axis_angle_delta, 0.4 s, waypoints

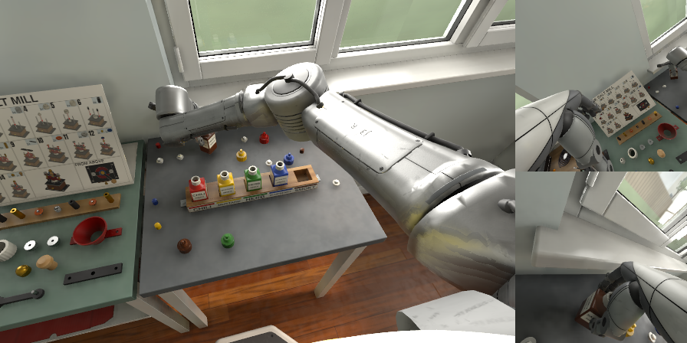R 773 10 71, 0 0 -100, 73 -68 0, 38, tips 14 21 134, 26 75 135, 7 76 135, -11 45 62. L 441 516 481, 0 0 -100, -100 0 0, 104, tips 9 10 133, 25 -112 135, 7 -113 135, -11 -113 131. Base. Head -13 51. Camera 130 -13 657, 61 -14 -78, -23 -97 0

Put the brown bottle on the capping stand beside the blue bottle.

right position: -4.4 -6.0 4.8; rotation: -0.01 0.00 1.00 9.2; gripper: 2.3; thumb: 0.1 2.1 -0.5; index: -0.1 -1.1 -0.3; middle: -0.1 -1.0 -0.3; ring: 0.0 0.2 -0.2
left position: -0.1 -0.1 0.1; rotation: 0.80 -0.59 0.11 0.1
base: 0.0 0.0 0.0
